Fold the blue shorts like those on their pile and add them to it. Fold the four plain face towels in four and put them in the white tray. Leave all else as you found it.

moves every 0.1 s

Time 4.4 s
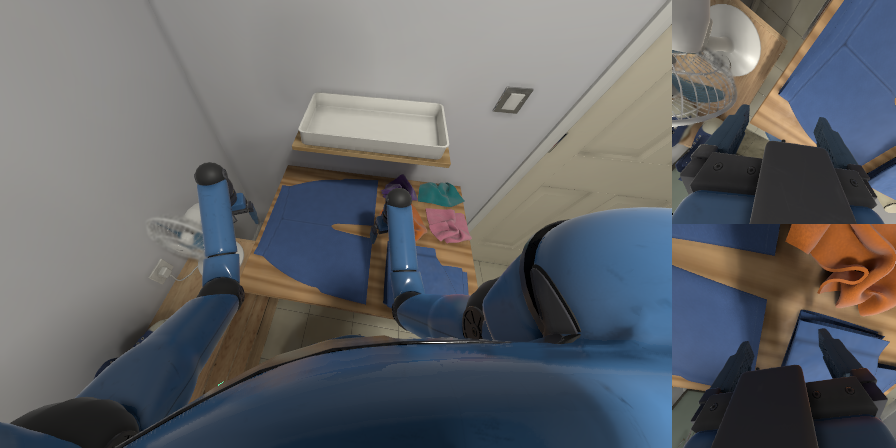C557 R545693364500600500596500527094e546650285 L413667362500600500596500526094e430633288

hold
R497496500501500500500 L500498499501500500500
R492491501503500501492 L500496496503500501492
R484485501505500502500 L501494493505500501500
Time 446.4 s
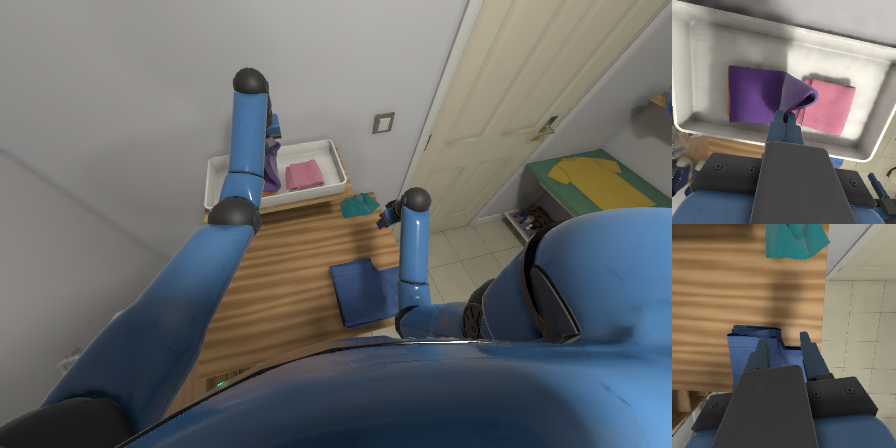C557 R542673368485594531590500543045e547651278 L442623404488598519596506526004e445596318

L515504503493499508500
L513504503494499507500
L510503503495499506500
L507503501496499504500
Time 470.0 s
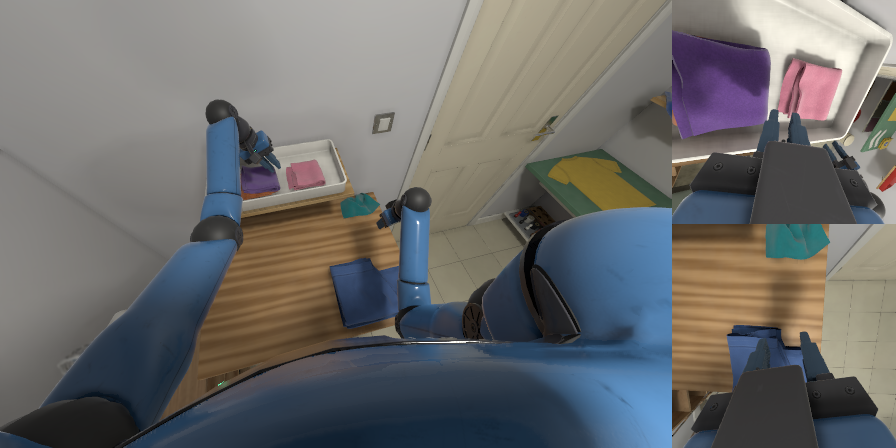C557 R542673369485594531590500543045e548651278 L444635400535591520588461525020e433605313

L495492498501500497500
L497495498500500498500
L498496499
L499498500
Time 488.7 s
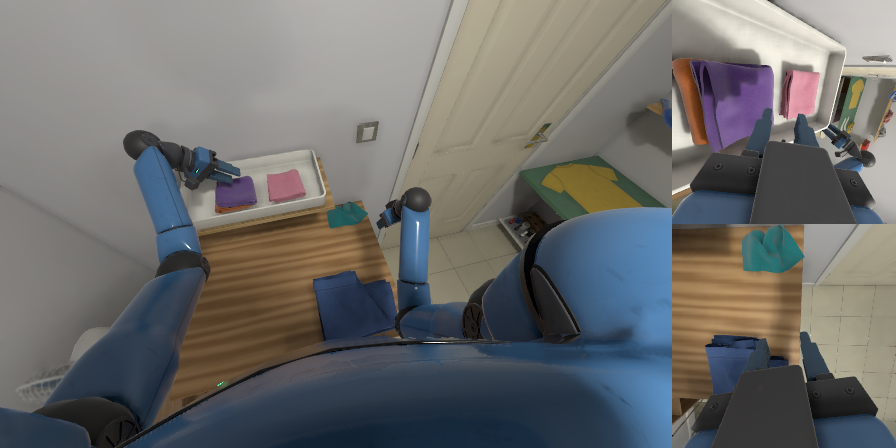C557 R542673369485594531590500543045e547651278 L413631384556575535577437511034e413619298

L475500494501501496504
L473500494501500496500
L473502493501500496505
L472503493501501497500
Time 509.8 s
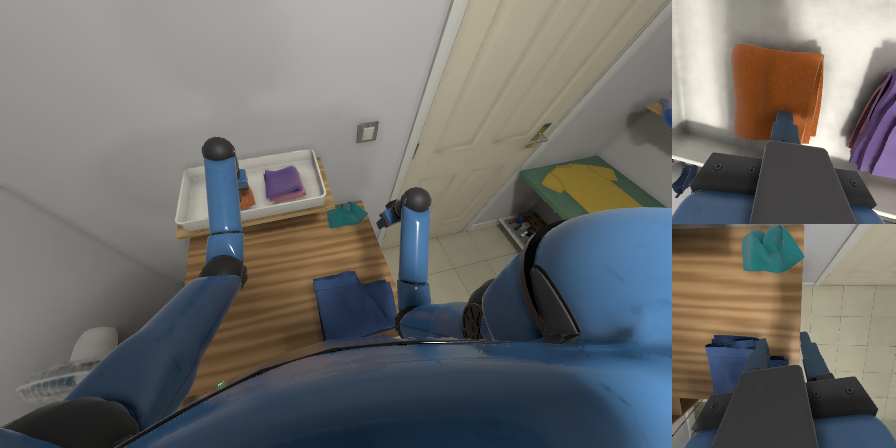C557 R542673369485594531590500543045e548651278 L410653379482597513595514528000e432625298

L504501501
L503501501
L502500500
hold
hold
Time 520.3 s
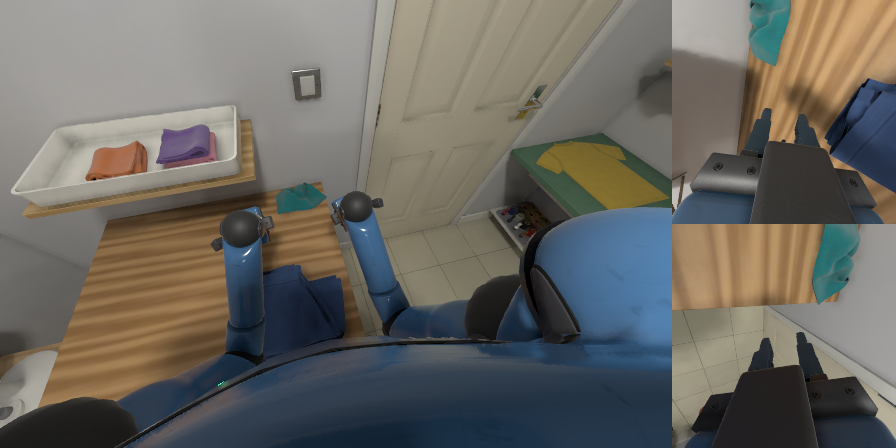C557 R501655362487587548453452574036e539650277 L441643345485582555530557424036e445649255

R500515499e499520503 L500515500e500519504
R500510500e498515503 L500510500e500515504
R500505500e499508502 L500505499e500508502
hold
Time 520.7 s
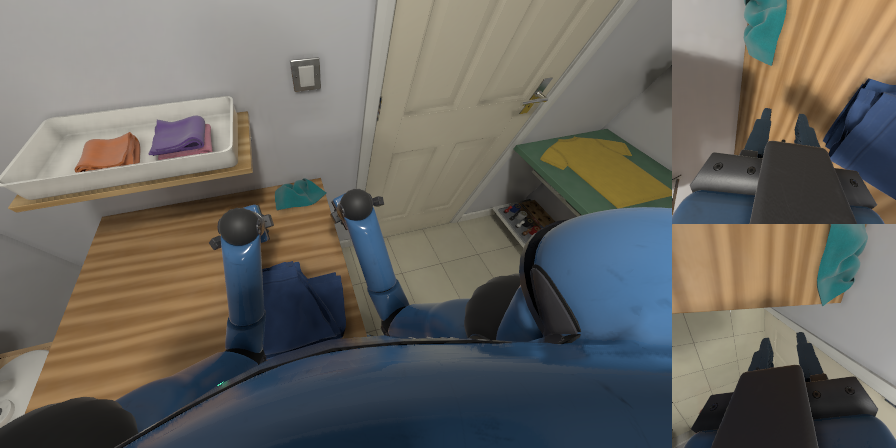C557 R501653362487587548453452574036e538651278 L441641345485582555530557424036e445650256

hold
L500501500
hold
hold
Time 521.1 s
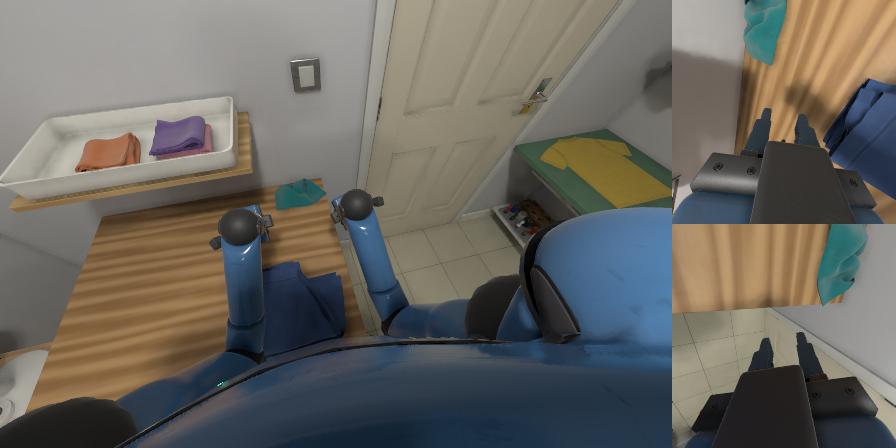C557 R501653362487587548453452574036e538651278 L440642345485582555530557424036e445650256

R497502504
R494502508 L500501500
R491502511 L500501501499500500500
R487503515499501500497 L500502501499501500500
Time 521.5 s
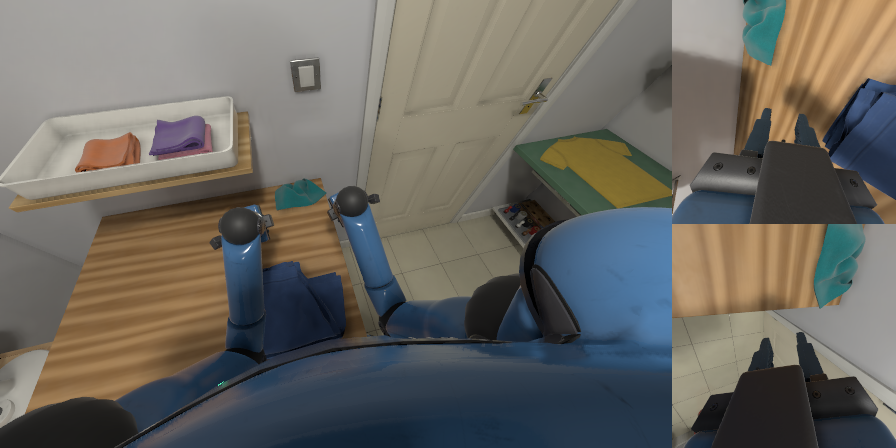C557 R498654366487587548453452574036e537650280 L441642345485582555530557423036e445650256

R484505518 L500503501499501500500
R482506521 L500504502
R480507523499501501500 L500504502499501500500
R478508524 L500504501498501500500
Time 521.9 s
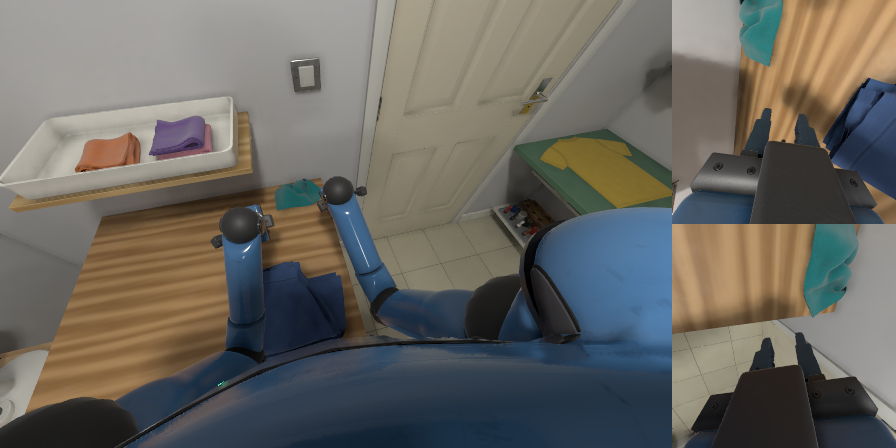C557 R489657375488588547455453576033e532647288 L441644346486583553529555422036e445650257

R478508524499501500496 L500505501498501500500
R479509524499501500494 L500506502
R479509522 L500506502499501501500
R480509520499500501500 L500507501498501501500
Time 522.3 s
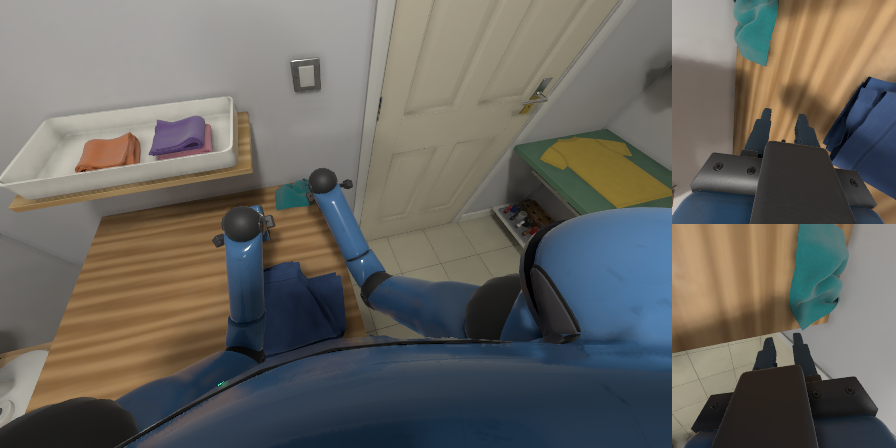C557 R480661385488588545455455577027e526643296 L440646347486584552527554420036e445650257

R481510519499501501500 L500507501498501500500
R481510519499501501496 L500507502498501500500
R481511517499501500500 L500507502
R481511516499501500500 L499507502499501500500
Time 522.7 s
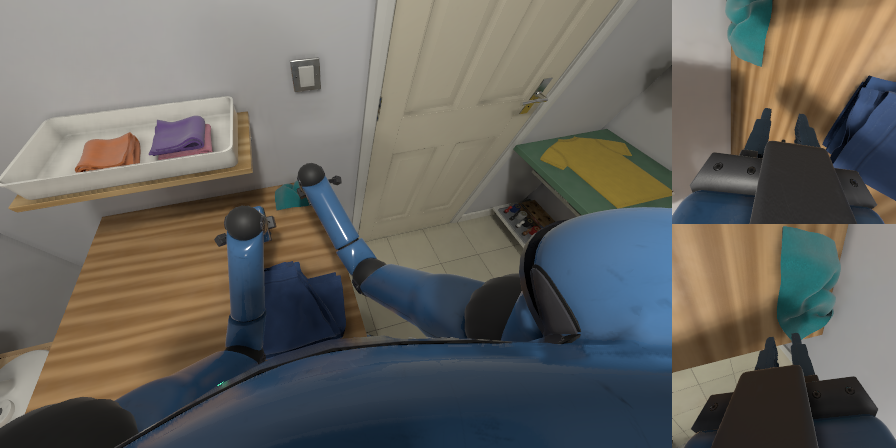C557 R471666393489589543457456579023e520638303 L440650347486586550526552418036e444650257

R481512515499501500500 L499509501
R481512515498501500496 L499510501499501500500
R481513514 L498511501
R482514513498501501497 L497511502500501501500
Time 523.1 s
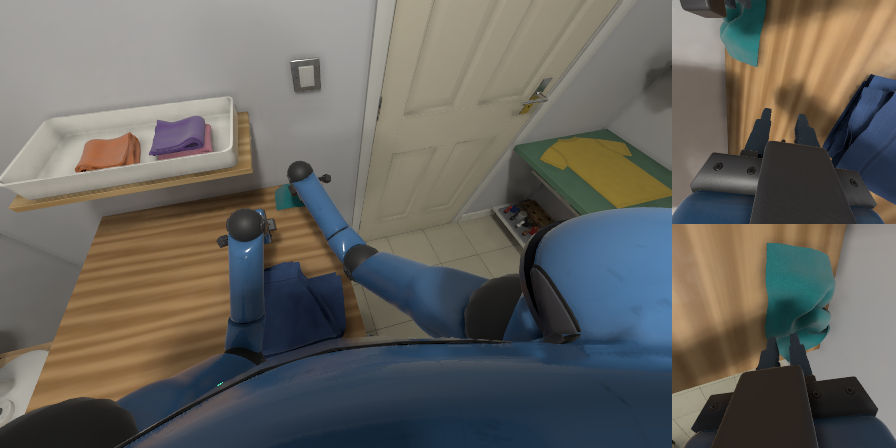C557 R463672400489591541458458581015e514632310 L440654348487586549525551417036e444650255

R484514511498501501500 L498511501500501501500
R485514510498501500500 L498511501
R488514508 L499510501499501500500
R492513507499500500500 L499508502
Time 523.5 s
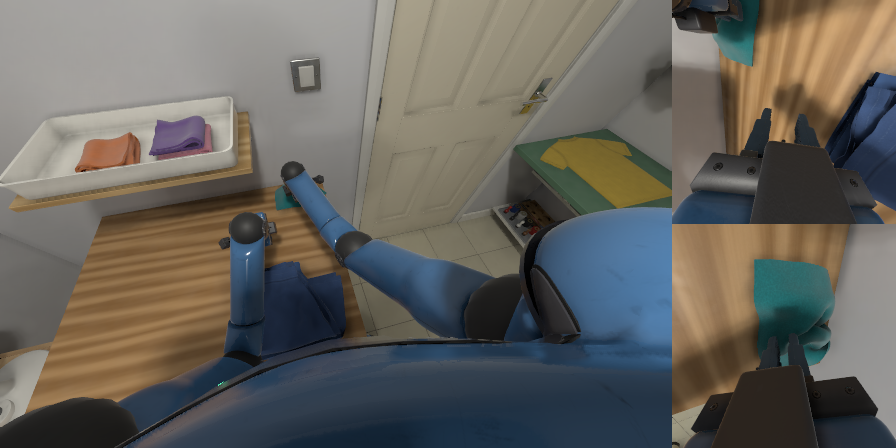C557 R457678404490592538459461582016e509625316 L439659349487587548523550417036e444650253

R495512506 L499507502
R497510505 L500506501
R498509503 L500503501
R499507501500500500497 L500502500
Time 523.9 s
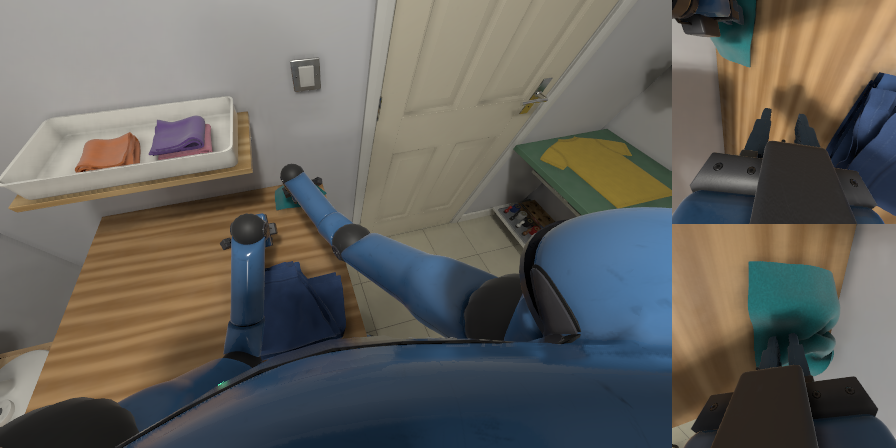C557 R455683406490592538459461583016e507621319 L438661349487587548523550417036e444651252

R499505500 L500502500
R499503501
R500502501500500500496
R500501500500500500509 L500500500
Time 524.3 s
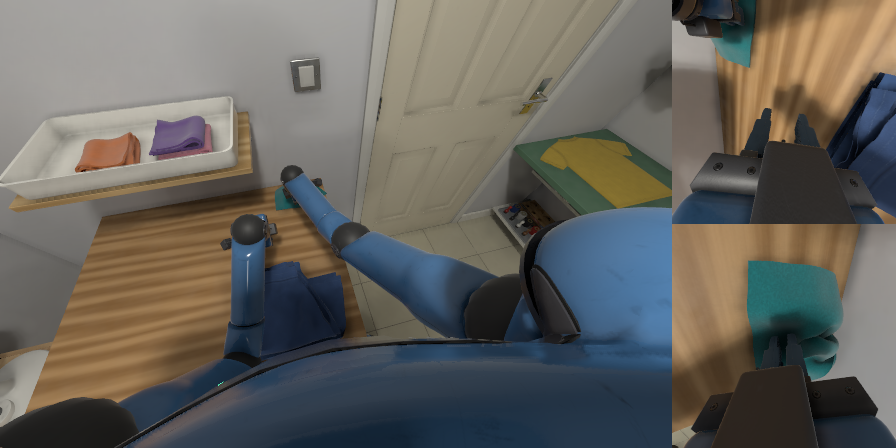C557 R455684406490592538459461583012e507620319 L439662350487587548523550417036e444651252

hold
L500500500
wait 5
R501499501
hold
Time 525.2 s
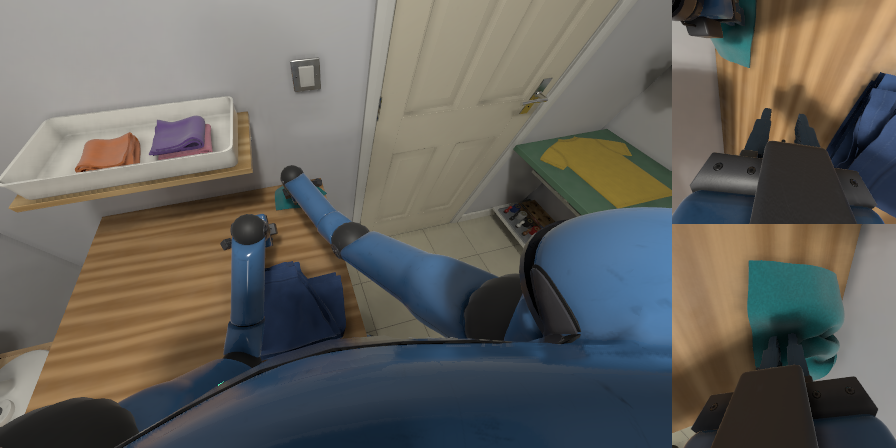C557 R455684406490592538459461583014e507620319 L438662350487587548523550417036e444651252

hold
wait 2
R500501500
R500502500
R500502500
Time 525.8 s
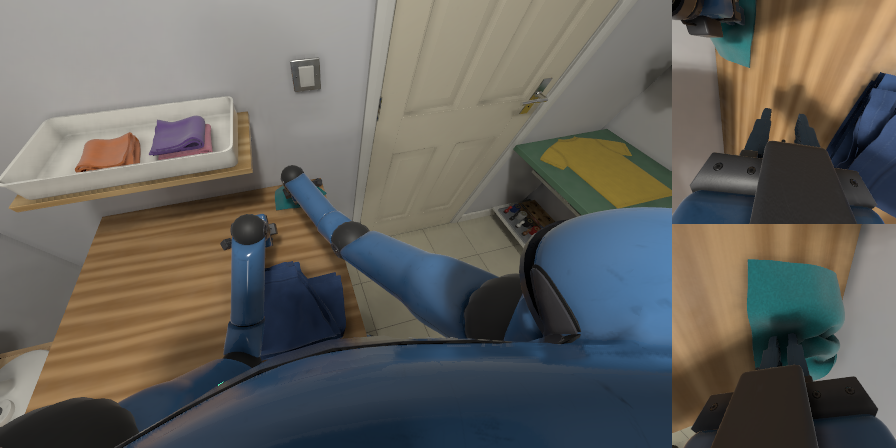C557 R455685407490592538459462583014e507620320 L438662350487587548523550417036e444651252

R500502499
R501502499
R501502499
R501502497
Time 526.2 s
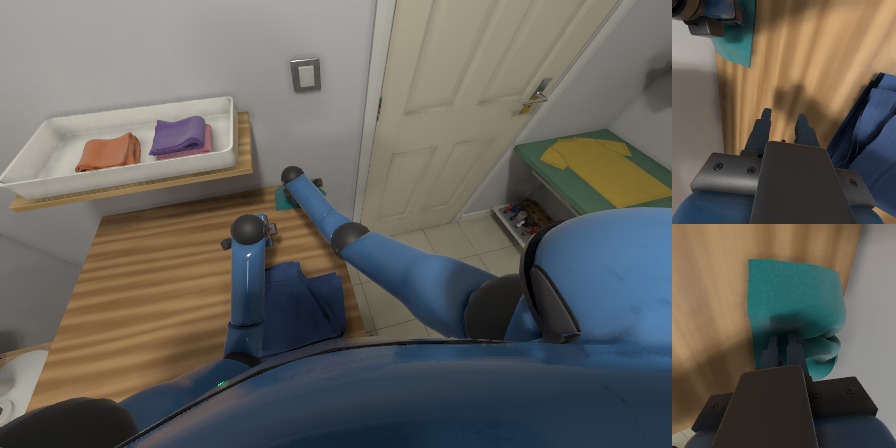C557 R455685407490592538459461583014e507620319 L438662350487587548523550417036e444651252

R502502494
R503502491
R503502489
R503502488
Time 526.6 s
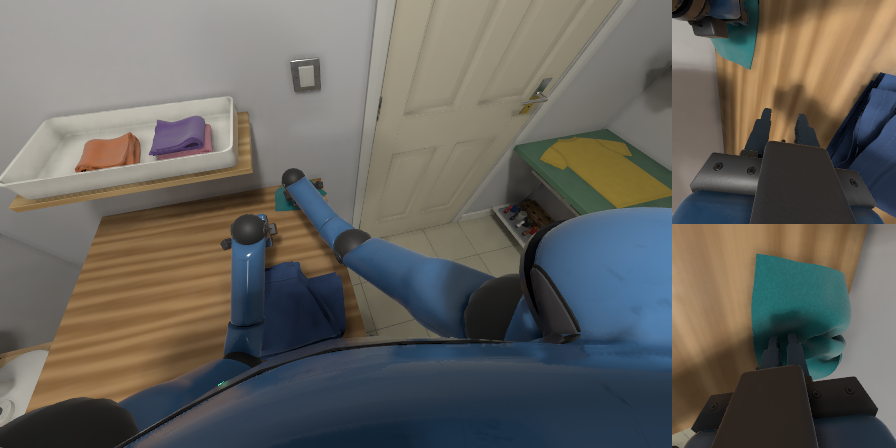C557 R456685404490592538459461583013e508624316 L438662350487587548523550417036e444651252

R504503487
R504503486
R504503486
R504503486
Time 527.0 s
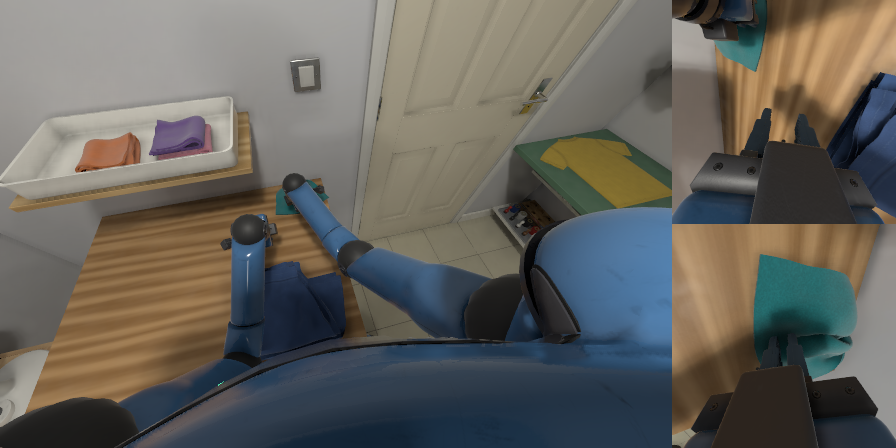C557 R457685398489592538459461582013e511629311 L438662350487587548523550417036e444651252

R504503486
R504503486
R504503486
R504503486
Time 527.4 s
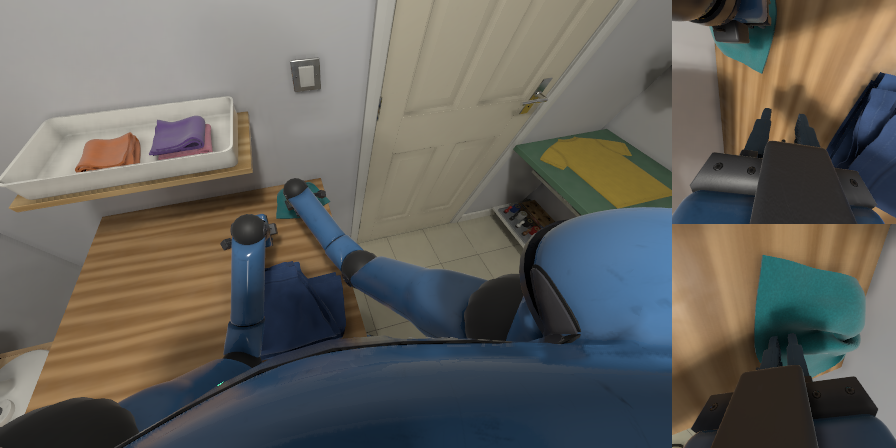C557 R459685393490592538459461582013e513634306 L438662350487587548523550417036e444651252

R504503485
R504503485
R504503487
R504503488
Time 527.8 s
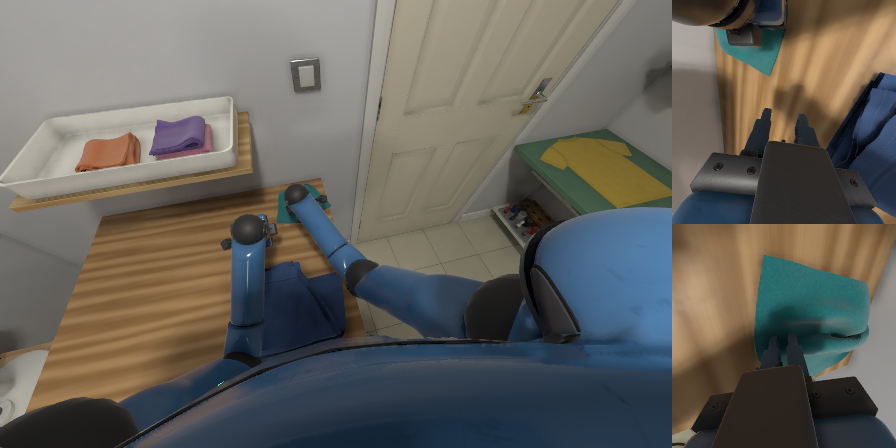C557 R461685387490592538459461582013e516638302 L438662350487587548523550417036e443651252

R503503490
R502503493
R502503495
hold
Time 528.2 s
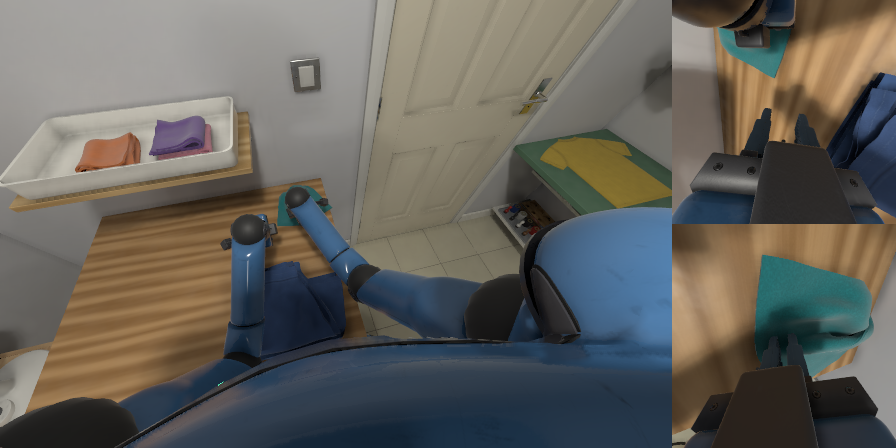C557 R461685384490592538459461582013e517639299 L438662350487587548523550417036e443651252

hold
hold
R503499500498499499503 L501504503499501500500
R506496500497498499506 L501508507497502500500
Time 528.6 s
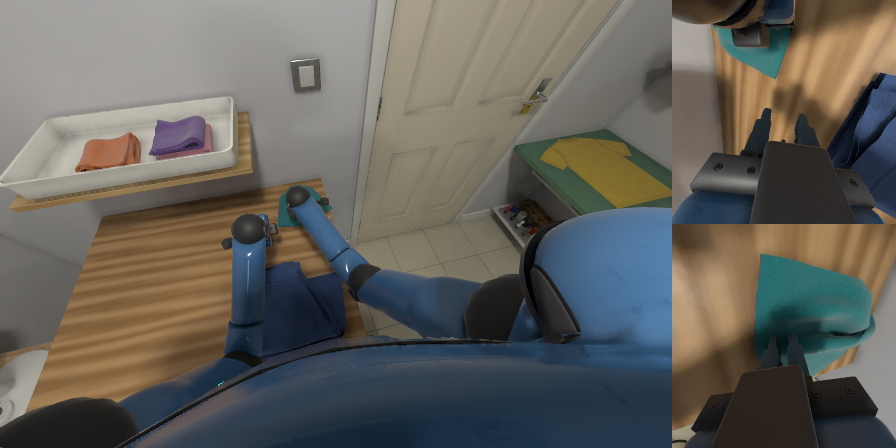C557 R462685384490592537458463583014e517639300 L439663351487587547522549416036e444651253

R508491503497497498500 L501512512496502500500
R511486505496496497509 L502515515495503500500
R513484506495496497500 L503517517494504500500
R514487505495495497505 L503517518493504500500
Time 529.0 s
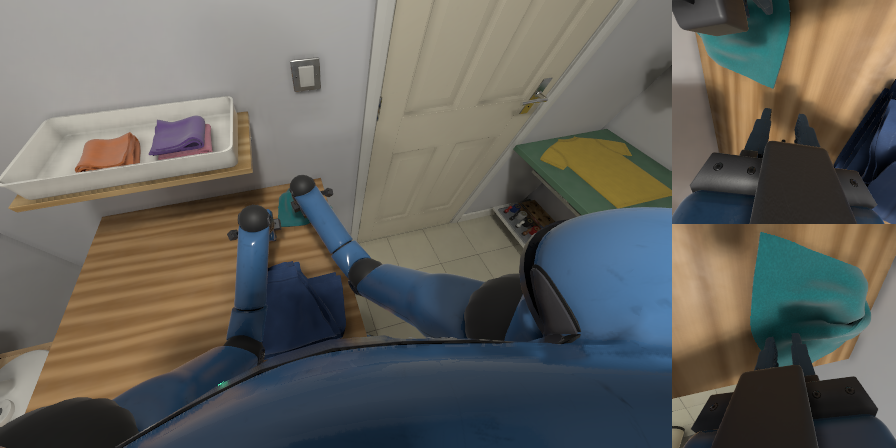C557 R467679386492595530452470582028e517637303 L440670357490591540518541411036e444649259

R515490506495495497500 L502515518493504500500
R515493507495495497500 L502513517493504500500
R515497507494495497500 L503511517492504500500
R515499507494495497504 L503509516492503499500
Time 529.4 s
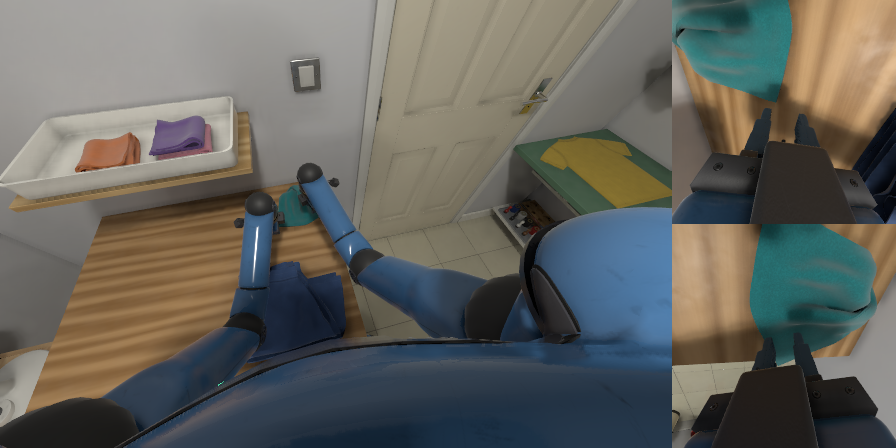C557 R474677389494597522444478580032e518635308 L441676365492595529513530406036e444645271

R515501507495495497500 L503508516492503498500
R515501508495495498500 L503508515491503498500
R516502509494495498500 L504507515491503498500
R515503509494494497503 L504505514492503498500
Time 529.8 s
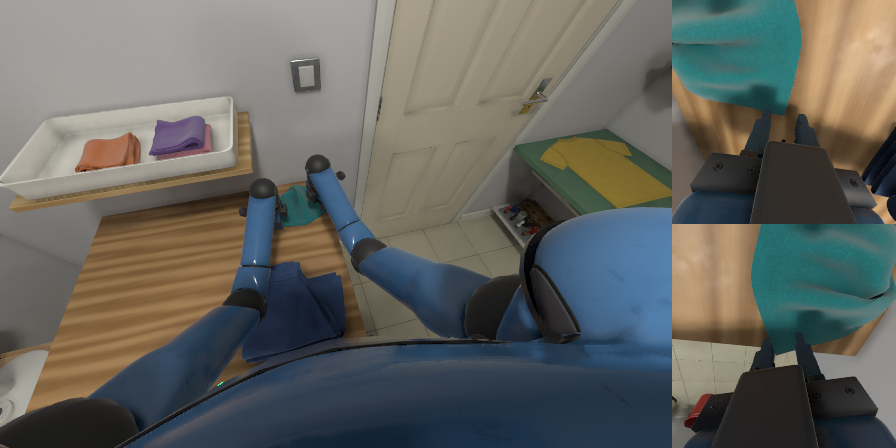C557 R481678393496599513437487577035e519631314 L442680372496599517509517402036e443638283

R514504508495495498500 L503504513492503498500
R513504507496496498500 L503502511493502498500
R510504505497497498500 L502500508495502498500
R506502504498498499500 L501500505497501499500
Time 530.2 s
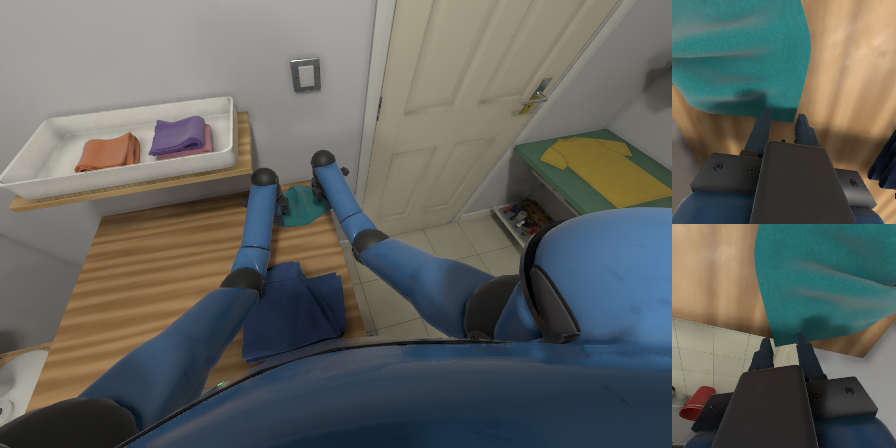C557 R485680396498600507432494573035e520627319 L443681377499600507506507400036e443631292

R503501502 L501500502
L501499500500500500500
hold
hold
